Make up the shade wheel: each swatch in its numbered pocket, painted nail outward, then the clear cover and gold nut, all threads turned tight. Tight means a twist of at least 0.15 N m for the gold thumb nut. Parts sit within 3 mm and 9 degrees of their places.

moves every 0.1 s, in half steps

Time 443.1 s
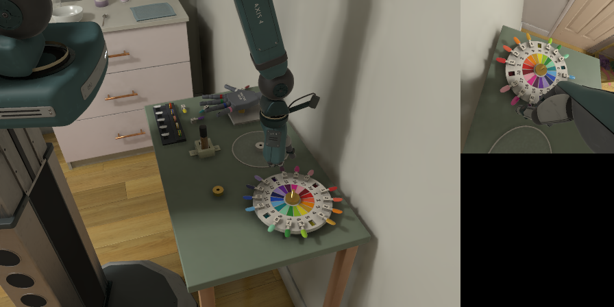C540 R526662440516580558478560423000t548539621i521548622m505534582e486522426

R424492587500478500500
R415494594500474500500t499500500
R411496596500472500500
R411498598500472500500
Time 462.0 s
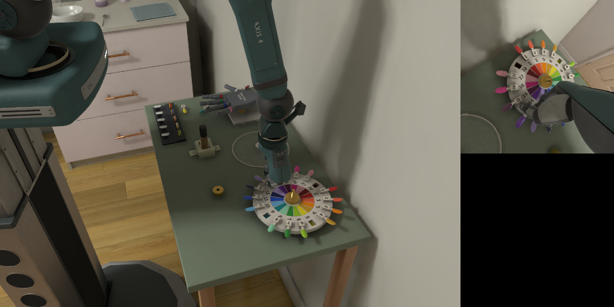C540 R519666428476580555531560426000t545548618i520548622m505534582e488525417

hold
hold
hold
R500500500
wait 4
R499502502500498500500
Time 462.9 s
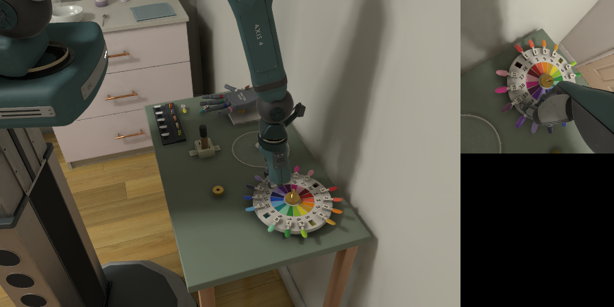C540 R519667428476580555531560427000t545548618i520548622m505534582e488525417

R498506504500496500500
R501508503
R502508501
R498506499
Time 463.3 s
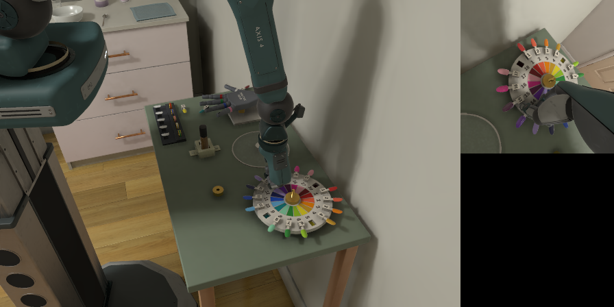C540 R519669428475580555532560427000t545548618i520548622m505534582e489527417

R496504498
R498502499
R502502501
R502504501
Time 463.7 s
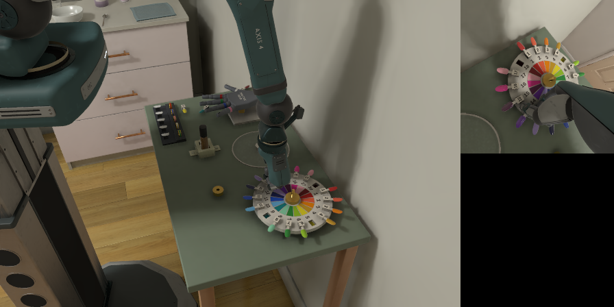C540 R518670428475580555532560427000t545548618i520548622m505534582e489527417

R500504500
R498502499
hold
hold
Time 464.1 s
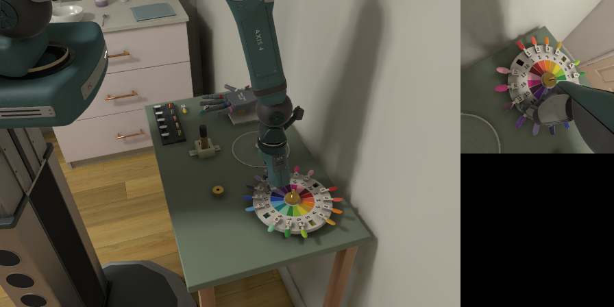C540 R518670428475580555532560427000t545548618i520548622m505534582e489528417

hold
Rt502496501
hold
Rt502496501
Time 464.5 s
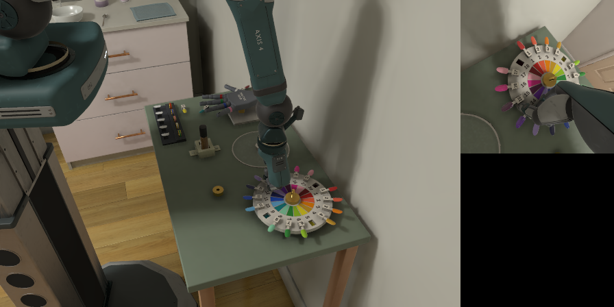C540 R518670428475580555532560427000t547545619i520547622m505534582e489528417

Rt502496501
Rt502496501
Rt501496501
Rt501497501
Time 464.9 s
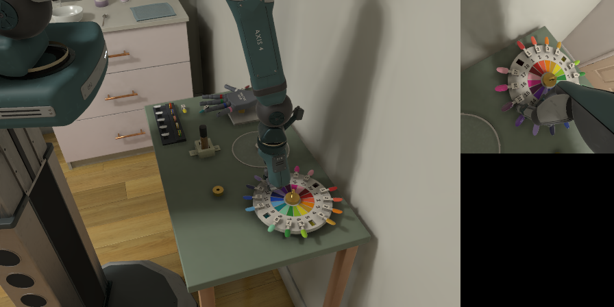C540 R518670428475580555532560427000t549541620i520547622m505534582e489528417

hold
hold
hold
R500490500t497500501
R500480500
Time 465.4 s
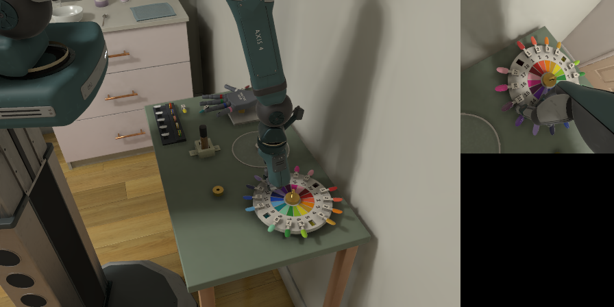C540 R518670428475580555532560427000t549539621i520547622m505534582e489527417

R498468504500498500500
R493462512500490500500
R482466536500470500500
R467474564500450500500
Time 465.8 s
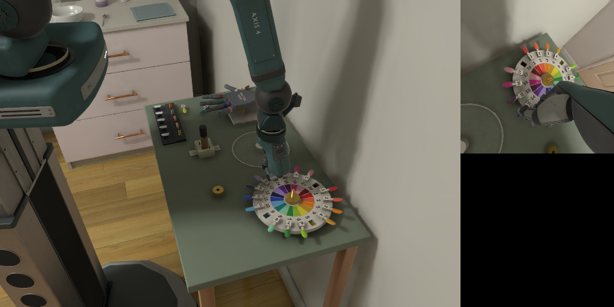C540 R516662431470580552540560431000t546539621i520547622m505534582e486521419

R453482591500430500500
R442488606500414500500
R438494617500404500500
R434496624500398500500i500501500
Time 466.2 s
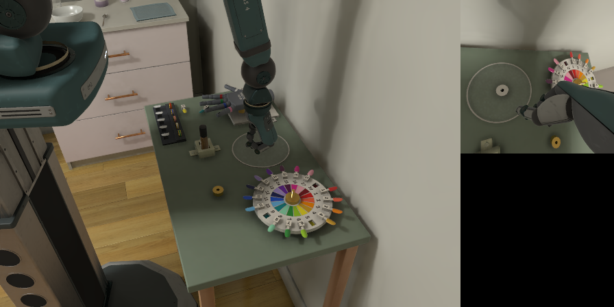C540 R504660452446580527572560465000t546539622i520547622m505534582e482517435

R431498627500394500500
R428498628500394500500
R425500626500394500500
R424500628500394500500
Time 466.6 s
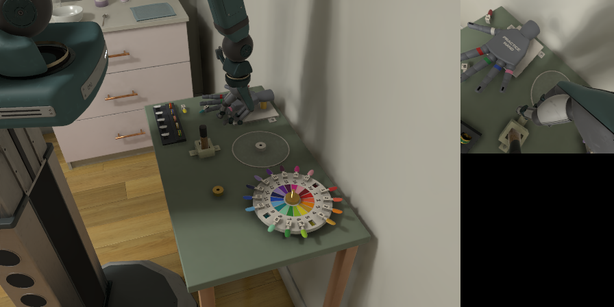C540 R489659477443580481576560525000t546539622i520548622m505534582e471518457

R422502627500394500500
R421504625501394498500
R420506622501396498500
R421508620500400500500
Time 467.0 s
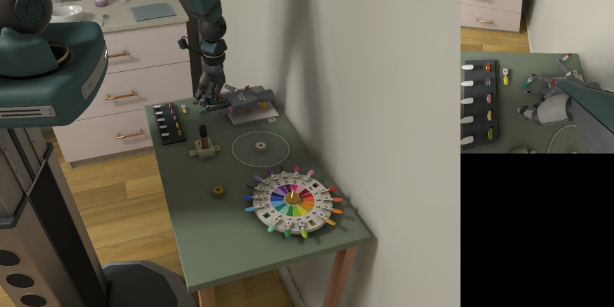C540 R474660502473580447536560571000t546539622i520548622m505534582e456522475

R425514611500408500500
R433520597500418500500
R448530573500438500500
R465540550503458499500
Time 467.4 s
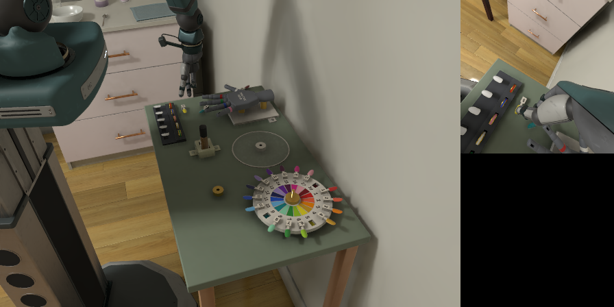C540 R461664522507579440490561579000t546539622i520548622m505534582e443532486

R482540525503480499500
R494534508
R499522502500500500500
R500510500
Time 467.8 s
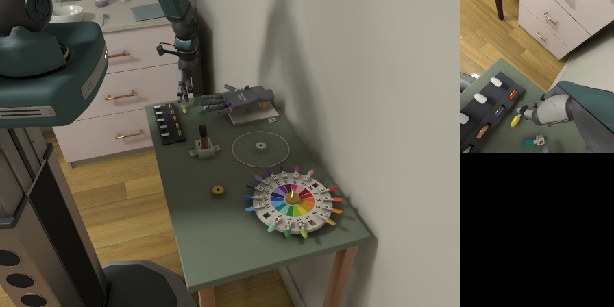C540 R459671525513580441483560578000t546539622i520548622m505534582e441539489

R502502501
hold
R501500498
hold
Rt500506498i500499500
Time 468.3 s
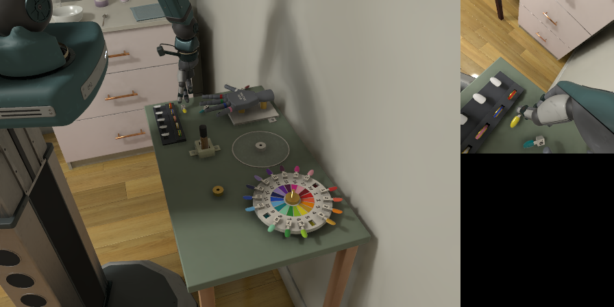C540 R459672526513580441483560578000t546539621i520548622m505534582e441539489

Rt505506497
Rt505505497
hold
hold
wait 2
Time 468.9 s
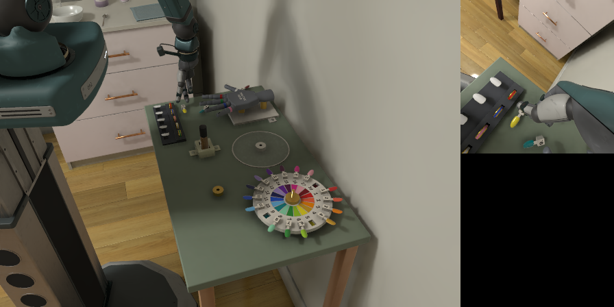C540 R459672526513580441483560578000t552545618i520547622m505534582e441539489

hold
hold
hold
Rt502500499
hold
Rt502500499
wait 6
R501500494t500499500
R502504490500498500500
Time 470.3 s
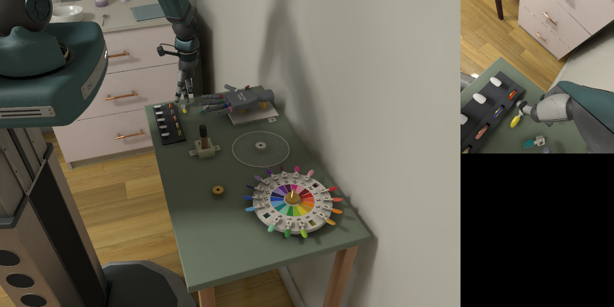C540 R459672525513580441483560578000t554545617i520547622m505534582e441539489

R502514490
R502522490t500501500
R499522493t500501500
R495518496
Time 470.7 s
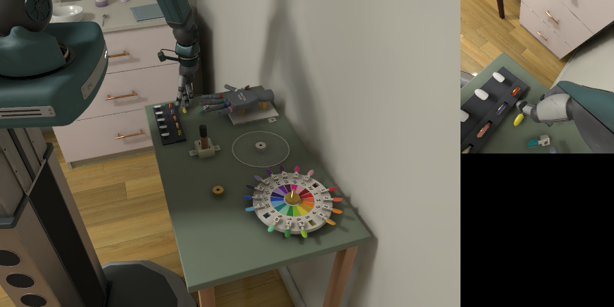C540 R459675523513580441482560578000t554545617i520547622m505534582e442542489

Rt500499500
R496504498
hold
R498500499
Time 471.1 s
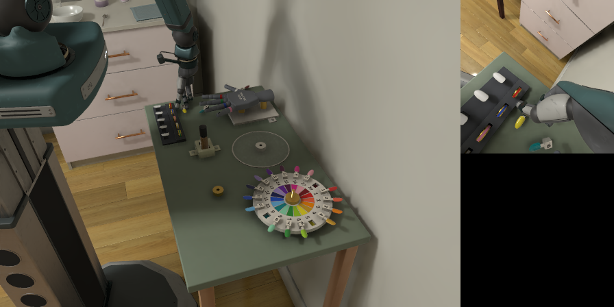C540 R459677523513580441482560578000t553544617i520547622m505534582e442542489

hold
hold
hold
Rt497503500
hold
hold
Rt498503500
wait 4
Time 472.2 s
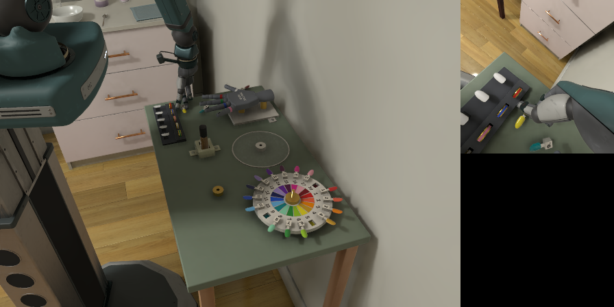C540 R459677523513580441482560578000t551546618i520547622m505534582e442542489

hold
Rt497501500
hold
Rt498501500
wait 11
Rt501496501
hold
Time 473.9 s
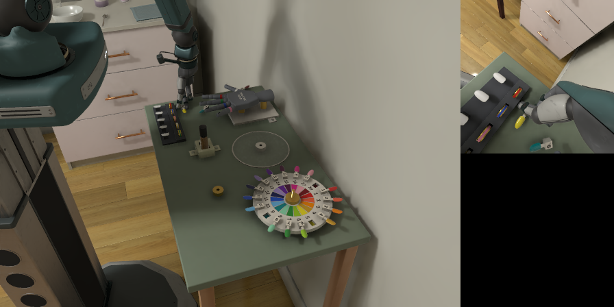C540 R459677523513580441482560578000t549546618i520547622m505534582e442542489

Rt501496501
Rt501497501
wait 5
Rt497504500
hold
Rt497504500
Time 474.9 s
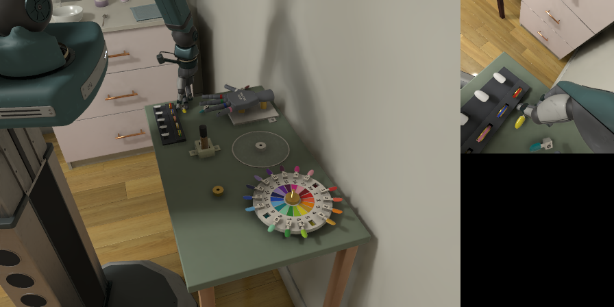C540 R459677523513580441482560578000t548544620i520547622m505534582e442542489

Rt497502500
Rt497501500
Rt497500500i500501500
Rt497500500
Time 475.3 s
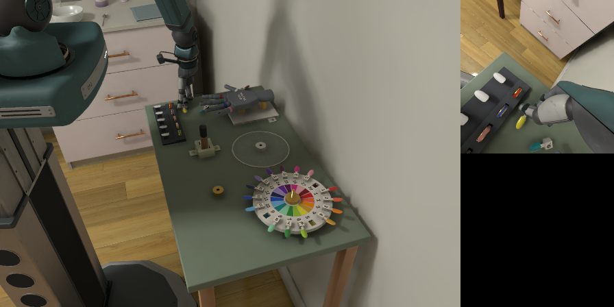C540 R459677523513580441482560578000t545545620i520547621m505534582e442542489

hold
Rt498502499
Rt498504499
Rt499504499i500499500
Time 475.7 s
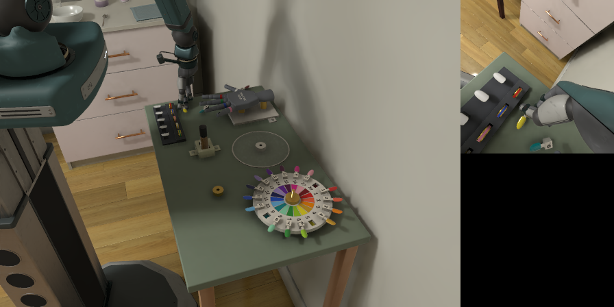C540 R459677523513580441482560578000t544546619i520548621m505534582e442542489

Rt499503499
hold
R500492500
R501480498
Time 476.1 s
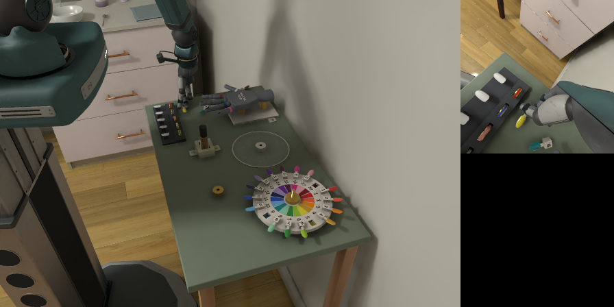C540 R459676523513580441482560578000t545547619i520548622m505534582e442542489

R503462497
R506448492
R519442471500498500500
R537442446500496500500
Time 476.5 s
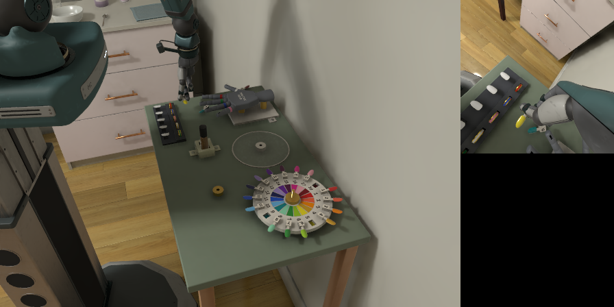C540 R462665519514580442482560578000t545547618i520548622m505534582e443532487

R554454421500494500500
R565468402500492500500
R572480392
R575488389497496501500
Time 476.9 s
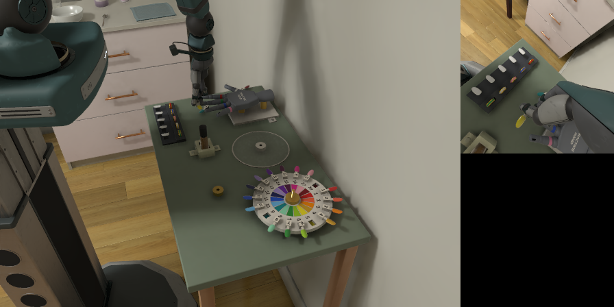C540 R474659501517580443479560577000t545547618i520548622m505534582e452521477

R577492390497496501500
R577494390
R576496387500498500500
R576496387
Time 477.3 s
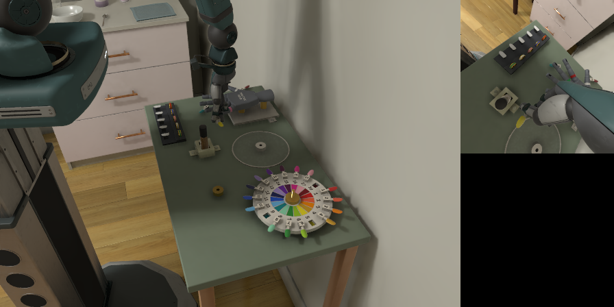C540 R492657474518580443477560577000t545548618i520548622m505534582e465517463

R577498390
R577498390
R577500390
R578500388
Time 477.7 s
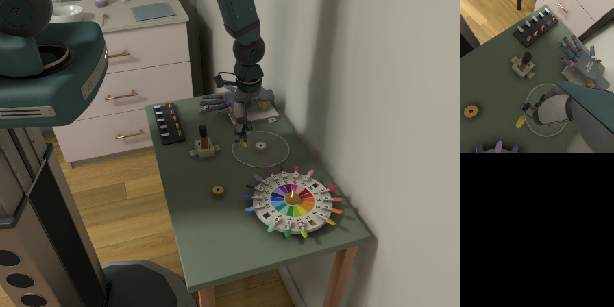C540 R508657451518580442477560576000t545548618i520548622m505534582e476516447

R578502388500498500500
R575502389
R577502390500496500500
R577504390500494500500
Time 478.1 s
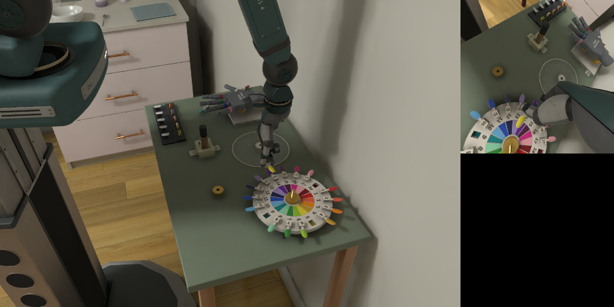C540 R524657427519580443475560576000t545548618i520548622m505534582e484519430

R578506388500494500500
R576508392500494500500
R569510399500492500500
R562516409500492500500
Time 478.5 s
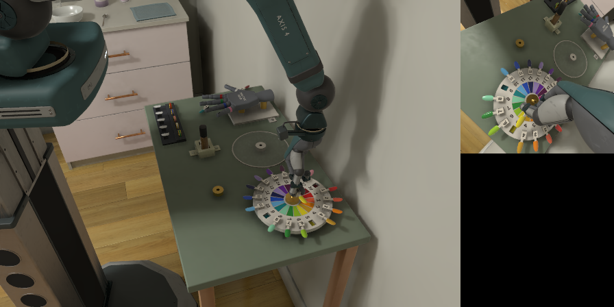C540 R539659404521580444471560574000t545548618i520548622m505534582e489526414

R549524428501492498500
R536530448
R520532474
R509528491500498500500
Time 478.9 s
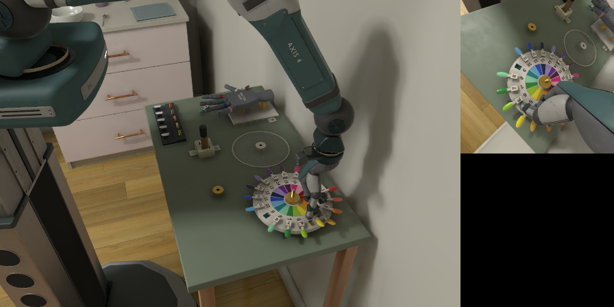C540 R545666395523580445469560574000t545548618i520548622m505534582e491536407

R501518498
R500510500
hold
R499500502
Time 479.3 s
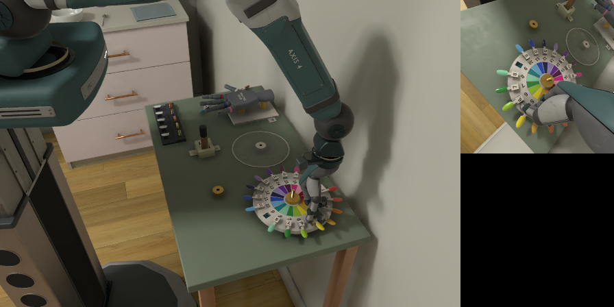C540 R546668395523580445468560573000t545548618i520548622m505534582e492539407

hold
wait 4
R501502498
R502504496
R499506497
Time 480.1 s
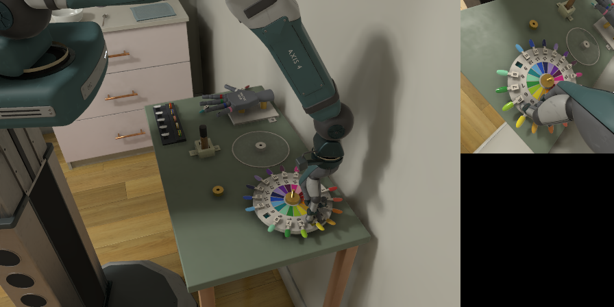C540 R546668395523580445468560573000t545548618i520548622m505534582e492539407

R498508499
R500506500500498500500
R504504502
R500502500
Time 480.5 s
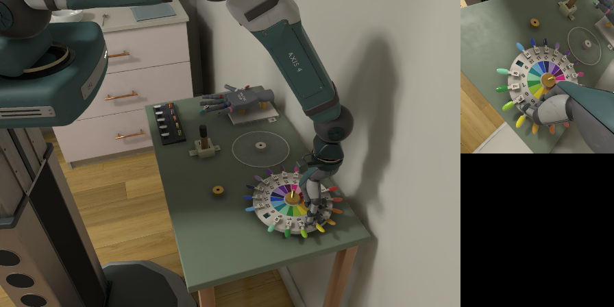C540 R546669395524580445468560573000t545548618i520548622m505534582e492540407

R496502498
R498502499
R502504501
hold
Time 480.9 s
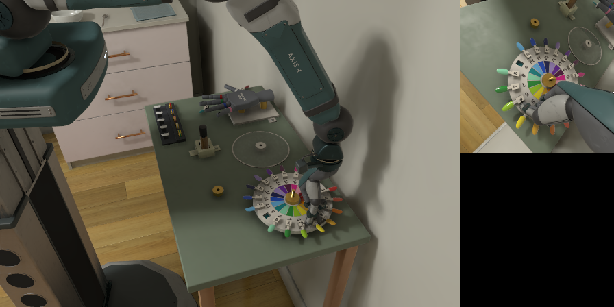C540 R546669395524580445468560573000t545548618i520547622m505534582e492540407

hold
hold
Rt502496501i500501500
hold
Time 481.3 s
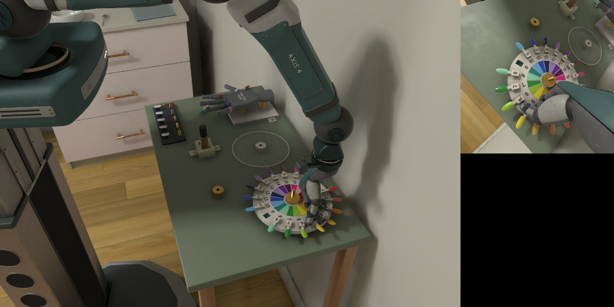C540 R546670395524580445468560573000t545548618i520547622m505534582e492541407

Rt502496501
Rt502496501
Rt502496501
Rt502497501
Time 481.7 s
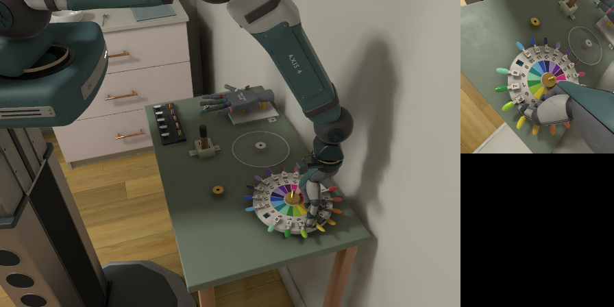C540 R546670395524580445468560573000t548542619i520548622m505534582e492541407

Rt501498501
Rt501498501
hold
hold
hold
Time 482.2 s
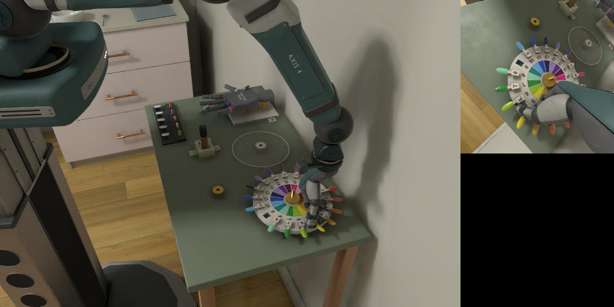C540 R546670395524580445468560573000t549539621i520548622m505534582e492541407

hold
R500492500t497500501
R500480500
R500468500
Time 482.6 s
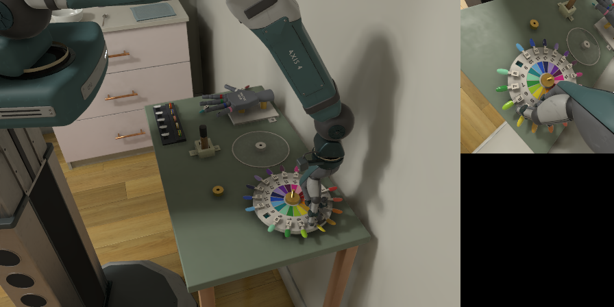C540 R546667395524580445468560573000t547539622i520548622m505534582e492539407

R497458503500502500500t499500500
R488446512500510500500
R474438528500518500500
R455442552500532500500
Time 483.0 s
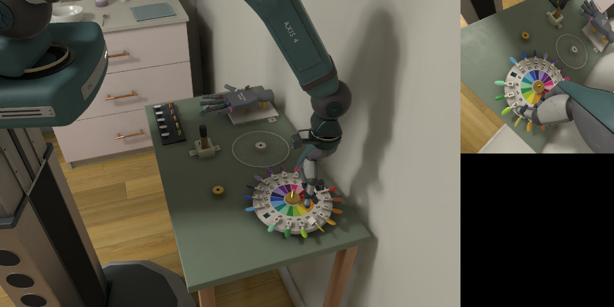C540 R543657397520580443473560575000t546539621i520548622m505534582e489528409

R436452575500546500500
R425464590500556500500
R419470593500560500500
R417472594499560502500
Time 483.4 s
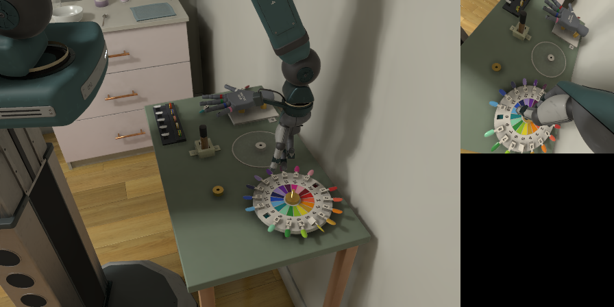C540 R525648418495580440507560580000t546539621i520548622m505534582e484515419

R417474594499560502500
R417476594500558500500
R418478591500556500500
R424480582500552500500
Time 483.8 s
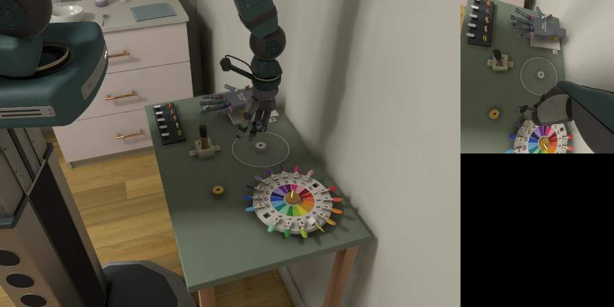C540 R509643435474580446535560572000t546539621i520548622m505534582e476506430

R434484571500546500500
R447486560500536500500
R457490547499528502500
R471492531499518502500
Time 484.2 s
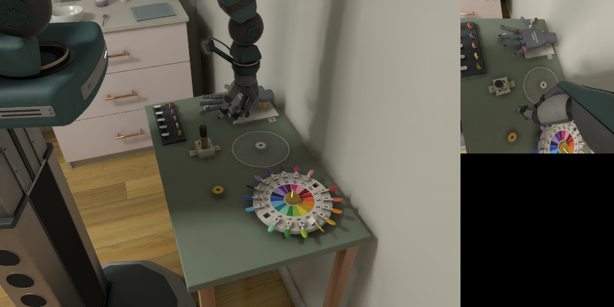C540 R495640450459580456554560558000t546539621i520548622m505534582e470501438

R483496519500512500500
R491498509
R496498505500502500500
hold
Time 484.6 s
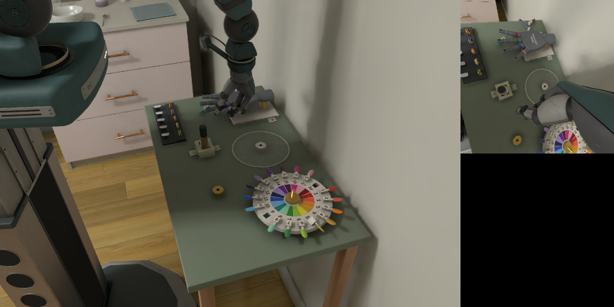C540 R494639452457580458557560556000t546539621i520548622m505534582e468500440

hold
hold
B496500505
B486500518
B476499531
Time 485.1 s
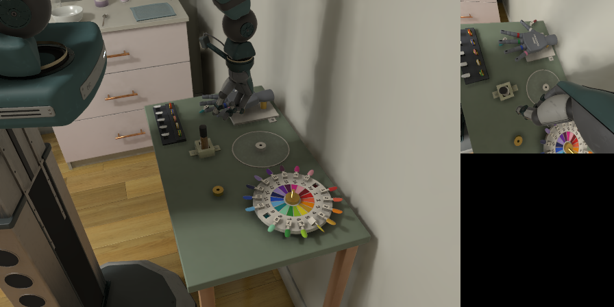C540 R491640453458580457555560557000t546539621i520548622m505534582e466500441

R493498501 B473499535
R495498502 B481500523
hold
R510504498
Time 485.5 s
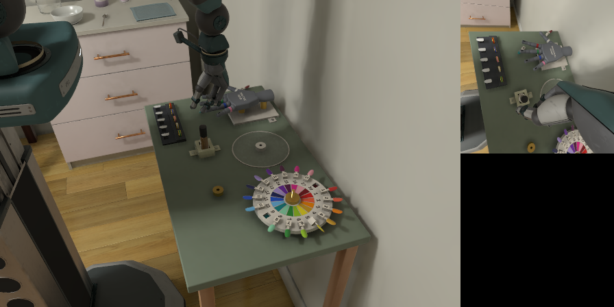C540 R478639460462580454552560561000t546539621i520548622m505534582e455500445

hold
hold
hold
hold
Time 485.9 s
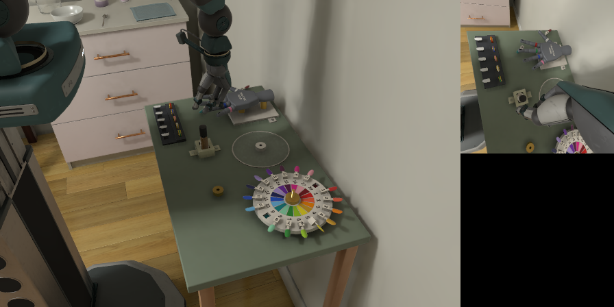C540 R479639460461580454552560561000t546539621i520548622m505534582e456500445

hold
hold
hold
hold
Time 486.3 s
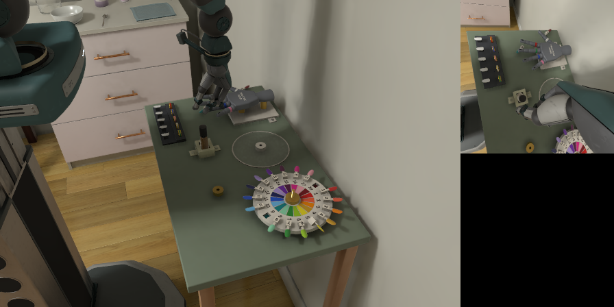C540 R480640460461580454552560561000t546539621i520548622m505534582e456500445

hold
hold
hold
R498500504501494498500t472487503i501522503m499523536
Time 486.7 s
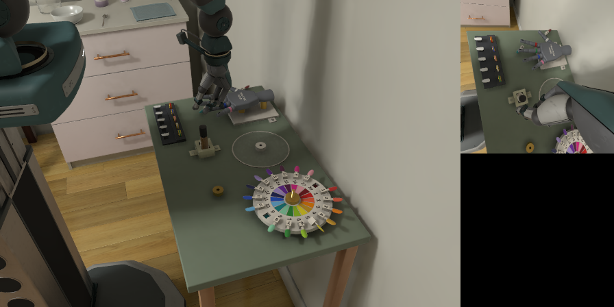C540 R480640460462580454551560561000t546539622i520549622m505534584e456500445

R495500507502486495500t472473503i501532504m499546542
R491498511504474491500t477463502i501539503m499552534
R488498517506462487500t489465500i500536501m499548512
R482498525508448482500t495475499i500525499
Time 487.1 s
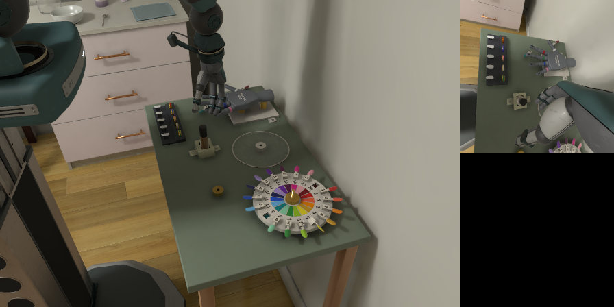C540 R479640462479584450540554574080t517499626i521596627m504591626e453499447

R478500530509436475500t497484497m500521499
R474500534509424469500i500506498m500511499
R471500535507416464500
R470500537506414461500
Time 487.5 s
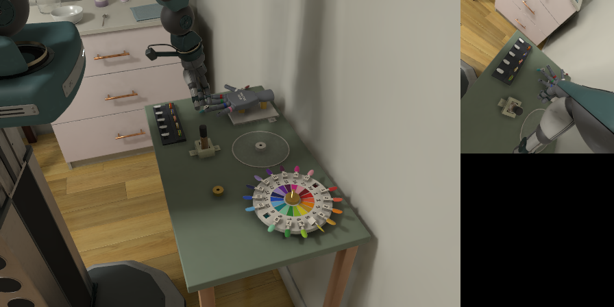C540 R475640470527586457504544590096t516489623i521605624m504606625e447496451

R470502537503414458500
R473504536502418455500
R473506536502420451500
R474506534501424448500
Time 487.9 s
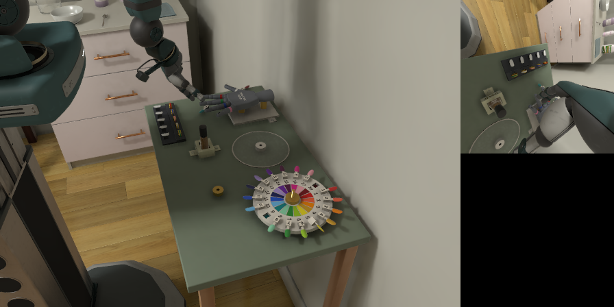C540 R471640479572569489467548581096t515488623i521606624m504606625e443498459

R477506533498428445500
R479508532497432442500
R480510535496434439500
R481510533495440437500
